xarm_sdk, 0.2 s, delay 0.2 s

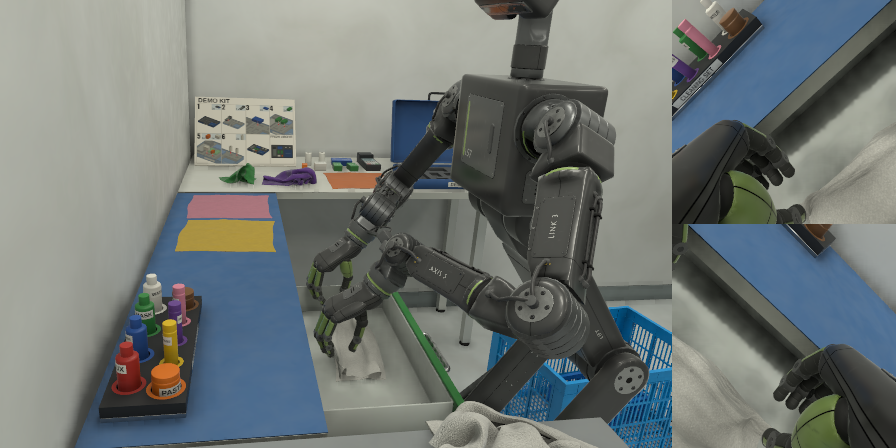R 372 -75 769, -1 0 -100, 99 12 -1, 27, tips 15 26 125, 21 68 125, 4 68 125, -12 68 122, -28 70 109. L 385 125 768, 1 1 -100, -99 12 -1, 27, tips 15 -26 125, 21 -67 125, 4 -67 126, -13 -68 122, -27 -70 109. Base. Camera 577 1028 1321, -18 -93 -32, -98 17 5
right.set_servo_cartesian([372.4, -74.6, 769.3, -179.4, -0.1, 97.1])
right.set_gripper_position(237)
right.move_thumb(14.9, 25.9, 124.5)
right.move_index(20.9, 67.8, 125.3)
right.move_middle(3.7, 67.7, 124.9)
right.move_ring(-12.5, 67.9, 121.7)
right.move_little(-27.9, 70.1, 109.4)
left.set_servo_cartesian([385.4, 124.5, 767.9, -179.5, 0.5, -97.1])
left.set_gripper_position(235)
left.move_thumb(14.9, -25.8, 124.7)
left.move_index(21.0, -67.3, 125.2)
left.move_middle(4.1, -67.4, 125.6)
left.move_ring(-12.6, -68.0, 121.8)
left.move_little(-27.3, -69.6, 109.3)
base.move(0.0, 0.0, 0.0)

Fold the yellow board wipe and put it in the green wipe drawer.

right.set_servo_cartesian([368.1, -92.7, 809.9, -179.4, -0.1, 97.1])
right.set_gripper_position(241)
right.move_thumb(14.8, 25.6, 124.4)
right.move_index(21.0, 68.6, 125.6)
right.move_middle(3.8, 67.3, 125.8)
right.move_ring(-12.4, 68.1, 122.1)
right.move_little(-27.4, 69.7, 109.7)
left.set_servo_cartesian([375.8, 143.1, 808.2, -179.6, 0.5, -97.0])
left.set_gripper_position(234)
left.move_thumb(14.8, -25.9, 124.7)
left.move_index(21.0, -67.4, 125.1)
left.move_middle(4.0, -66.6, 125.5)
left.move_ring(-12.8, -67.9, 121.9)
left.move_little(-27.1, -69.5, 109.3)
